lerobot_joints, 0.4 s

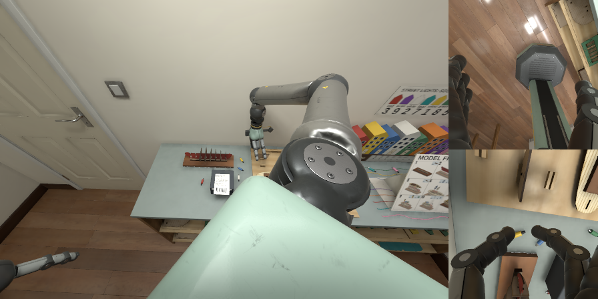R joints 93 85 -120 80 -71 9 -57, 336 -626 110, -13 8 -99, -78 60 15, 19, tips 0 -19 145, 23 101 130, 0 18 147, -23 102 129. L joints 125 45 -123 127 -70 15 -103, 432 222 303, 0 0 -100, 0 -100 0, 126, tips 0 76 145, 23 -74 147, 0 -74 147, -23 -74 147. Torso joints 842. Base. Head -51 49. Camera 104 -63 766, 41 -51 -75, -78 -63 0
{"right_j1.pos": 92.9, "right_j2.pos": 85.1, "right_j3.pos": -120.3, "right_j4.pos": 80.1, "right_j5.pos": -70.6, "right_j6.pos": 8.8, "right_j7.pos": -57.2, "right_grip.pos": 15, "right_thumb_x.pos": 0.0, "right_thumb_y.pos": -19.3, "right_thumb_z.pos": 145.2, "right_index_x.pos": 23.0, "right_index_y.pos": 101.3, "right_index_z.pos": 130.4, "right_middle_x.pos": 0.0, "right_middle_y.pos": 17.7, "right_middle_z.pos": 146.9, "right_ring_x.pos": -23.0, "right_ring_y.pos": 101.9, "right_ring_z.pos": 129.5, "left_j1.pos": 125.3, "left_j2.pos": 45.1, "left_j3.pos": -123.1, "left_j4.pos": 126.6, "left_j5.pos": -70.2, "left_j6.pos": 15.3, "left_j7.pos": -102.9, "left_grip.pos": 100, "left_thumb_x.pos": 0.0, "left_thumb_y.pos": 75.7, "left_thumb_z.pos": 144.9, "left_index_x.pos": 23.0, "left_index_y.pos": -74.0, "left_index_z.pos": 146.5, "left_middle_x.pos": 0.0, "left_middle_y.pos": -74.0, "left_middle_z.pos": 146.5, "left_ring_x.pos": -23.0, "left_ring_y.pos": -74.0, "left_ring_z.pos": 146.5, "t1.pos": 841.9, "forward.pos": 0.0, "left.pos": 0.0, "turn_left.pos": 0.0, "pan.pos": -50.9, "tilt.pos": 48.7}

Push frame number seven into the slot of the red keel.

{"right_j1.pos": 90.5, "right_j2.pos": 89.1, "right_j3.pos": -120.2, "right_j4.pos": 76.1, "right_j5.pos": -68.3, "right_j6.pos": 12.8, "right_j7.pos": -51.0, "right_grip.pos": 15, "right_thumb_x.pos": 0.0, "right_thumb_y.pos": -19.1, "right_thumb_z.pos": 145.1, "right_index_x.pos": 23.0, "right_index_y.pos": 102.9, "right_index_z.pos": 129.1, "right_middle_x.pos": 0.0, "right_middle_y.pos": 17.5, "right_middle_z.pos": 146.8, "right_ring_x.pos": -23.0, "right_ring_y.pos": 102.0, "right_ring_z.pos": 129.1, "left_j1.pos": 125.2, "left_j2.pos": 45.1, "left_j3.pos": -123.2, "left_j4.pos": 126.5, "left_j5.pos": -70.2, "left_j6.pos": 15.3, "left_j7.pos": -103.0, "left_grip.pos": 100, "left_thumb_x.pos": 0.0, "left_thumb_y.pos": 75.7, "left_thumb_z.pos": 144.9, "left_index_x.pos": 23.0, "left_index_y.pos": -74.0, "left_index_z.pos": 146.5, "left_middle_x.pos": 0.0, "left_middle_y.pos": -74.0, "left_middle_z.pos": 146.5, "left_ring_x.pos": -23.0, "left_ring_y.pos": -74.0, "left_ring_z.pos": 146.5, "t1.pos": 841.9, "forward.pos": 0.1, "left.pos": 0.0, "turn_left.pos": 0.0, "pan.pos": -50.8, "tilt.pos": 48.7}
